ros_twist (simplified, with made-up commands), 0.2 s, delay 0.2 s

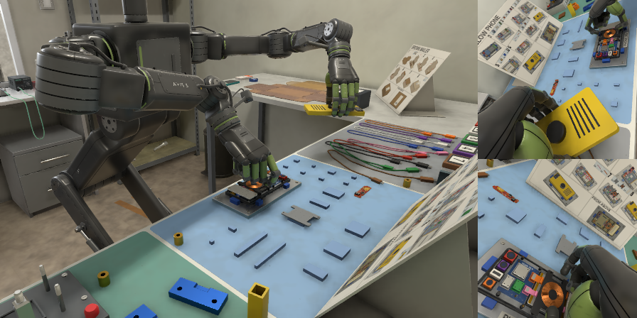R 466 -106 35, 4 8 -100, 98 -19 3, 30, tips 16 16 107, 16 78 108, 6 44 74, -10 40 66, -21 39 59. L 525 230 145, -2 -1 -100, -53 85 0, 67, tips 15 -7 124, 21 -90 125, 4 -90 125, -12 -90 121, -27 -85 109. Base. Camera 784 -699 388, -48 78 -40, 85 52 1

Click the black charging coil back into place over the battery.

right_twist: {linear: {x: 0.052, y: -0.008, z: -0.007}, angular: {x: -0.20, y: -0.27, z: -0.04}}
right_gripper: {position: 0.028}
right_thumb: {thumb_x: 0.000, thumb_y: 0.000, thumb_z: 0.000}
right_index: {index_x: 0.004, index_y: -0.005, index_z: 0.000}
right_middle: {middle_x: 0.000, middle_y: 0.000, middle_z: 0.000}
right_ring: {ring_x: 0.000, ring_y: 0.000, ring_z: 0.000}
right_little: {little_x: 0.000, little_y: 0.000, little_z: 0.000}
left_twist: {linear: {x: 0.000, y: 0.000, z: 0.000}, angular: {x: 0.00, y: 0.00, z: 0.00}}
left_gripper: {position: 0.052}
left_thumb: {thumb_x: 0.000, thumb_y: 0.000, thumb_z: 0.000}
left_index: {index_x: 0.000, index_y: 0.000, index_z: 0.000}
left_middle: {middle_x: 0.000, middle_y: 0.000, middle_z: 0.000}
left_ring: {ring_x: 0.000, ring_y: 0.000, ring_z: 0.000}
left_little: {little_x: 0.000, little_y: 0.000, little_z: 0.000}
cmd_vel: {linear: {x: 0.000, y: 0.000}, angular: {z: 0.00}}
